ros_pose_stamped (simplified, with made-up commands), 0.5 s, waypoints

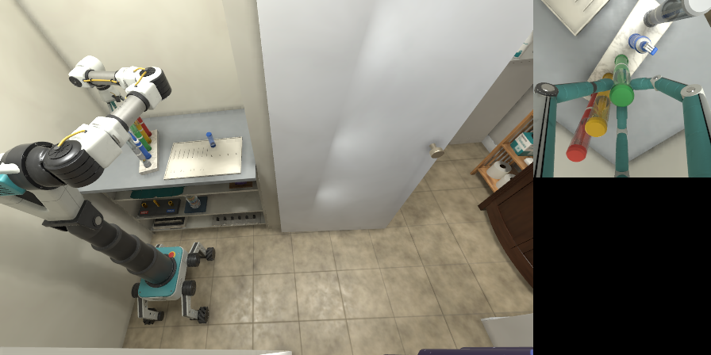R 565 -6 238, -1 1 -100, -34 94 1, 26, tips 0 -19 199, 16 9 199, -18 10 199. Base. Camera -407 -776 998, 59 7 -81, -2 -100 -9
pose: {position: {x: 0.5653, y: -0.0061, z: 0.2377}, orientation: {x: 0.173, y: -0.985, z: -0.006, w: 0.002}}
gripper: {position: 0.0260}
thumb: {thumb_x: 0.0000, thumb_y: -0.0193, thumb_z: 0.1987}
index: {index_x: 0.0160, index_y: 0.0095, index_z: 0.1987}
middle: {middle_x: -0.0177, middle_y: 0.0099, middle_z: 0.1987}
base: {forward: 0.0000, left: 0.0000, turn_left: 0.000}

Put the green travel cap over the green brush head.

pose: {position: {x: 0.5650, y: -0.0053, z: 0.2377}, orientation: {x: 0.173, y: -0.985, z: -0.006, w: 0.002}}
gripper: {position: 0.0290}
thumb: {thumb_x: 0.0000, thumb_y: -0.0204, thumb_z: 0.1986}
index: {index_x: 0.0178, index_y: 0.0104, index_z: 0.1987}
middle: {middle_x: -0.0187, middle_y: 0.0103, middle_z: 0.1987}
base: {forward: -0.0001, left: 0.0000, turn_left: 0.000}
